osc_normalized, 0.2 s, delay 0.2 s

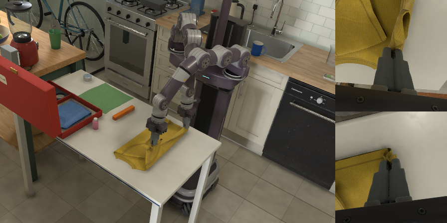R 310 89 848, 0 15 -99, 0 99 15, 5. L 608 84 906, 15 5 -99, 0 100 5, 4. Base. Camera 1723 818 2048, -70 -43 -58, -59 80 12

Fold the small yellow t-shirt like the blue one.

[0.000, -0.037, -0.005, 0.053, 0.003, 0.000, 0.91, -0.003, -0.119, -0.045, 0.023, -0.035, -0.013, 0.89, 0.000, 0.000, 0.000]
